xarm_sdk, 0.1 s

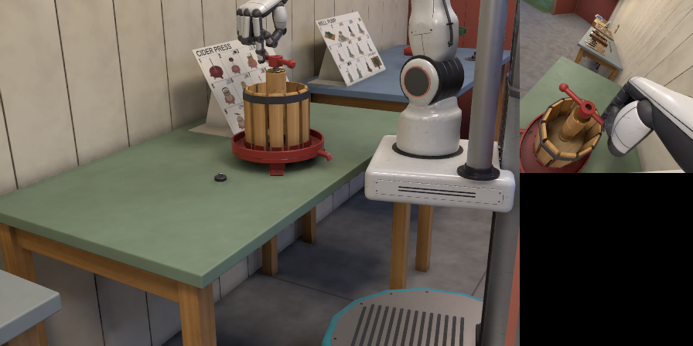R 507 -67 1037, 3 14 -99, 49 86 14, 0, tips 30 63 114, 24 72 178, 9 62 106, -14 57 94, -32 55 85. Base. Camera -25 1487 1302, 31 -89 -34, -95 -32 -3
arm.set_servo_cartesian([507.2, -67.2, 1037.3, 172.0, -2.6, 150.6])
arm.set_gripper_position(0)
arm.move_thumb(29.6, 62.7, 113.8)
arm.move_index(23.6, 72.4, 178.2)
arm.move_middle(8.6, 61.6, 105.8)
arm.move_ring(-14.3, 56.8, 94.2)
arm.move_little(-31.8, 55.1, 85.0)
base.move(0.0, 0.0, 0.0)

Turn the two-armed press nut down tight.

arm.set_servo_cartesian([473.9, -90.6, 1036.5, 172.4, -2.3, 150.6])
arm.move_thumb(30.1, 62.8, 114.1)
arm.move_index(24.1, 68.1, 176.7)
arm.move_middle(8.6, 61.6, 105.7)
arm.move_ring(-14.3, 56.8, 94.1)
arm.move_little(-31.9, 55.3, 85.2)
base.move(-0.1, -0.1, 0.0)
